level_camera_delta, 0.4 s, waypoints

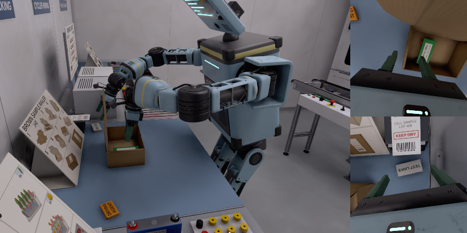R -391 556 1258, -44 87 -20, -42 0 91, 110. L -174 493 907, -19 98 -5, -23 1 97, 57. Base. Camera 647, 2 40 92, 100 -5 0

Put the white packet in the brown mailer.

R491505498500500501500 L533489405493500523493 B500500500
